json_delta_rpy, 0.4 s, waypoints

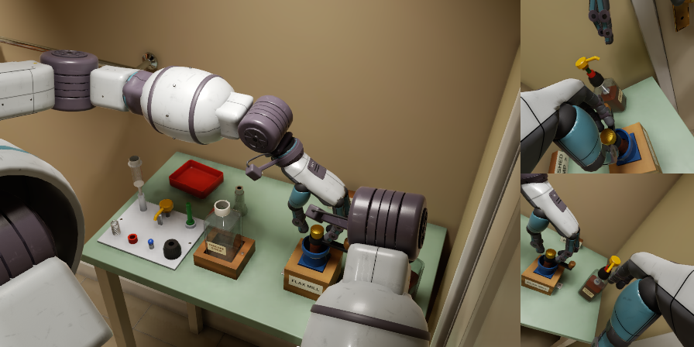R 484 -479 254, 0 0 -100, 100 0 0, 119, tips 21 -14 152, 30 130 154, 6 130 155. L 600 -295 166, 1 1 -100, -36 93 1, 33, tips 21 -31 153, 34 -84 154, 9 -85 155. Camera -100 -635 918, 65 44 -62, 57 -82 0

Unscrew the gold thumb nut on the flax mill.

{"right": {"position": {"x": 0.1, "y": 0.5, "z": 0.1}}, "left": {"position": {"x": 1.8, "y": 1.4, "z": -0.4}, "rotation": {"roll": -0.7, "pitch": 0.8, "yaw": -32.4}, "thumb": {"thumb_x": 0.0, "thumb_y": 0.0, "thumb_z": 1.0}, "index": {"index_x": 0.0, "index_y": 0.7, "index_z": -0.1}, "middle": {"middle_x": 0.0, "middle_y": 0.2, "middle_z": 0.0}}}
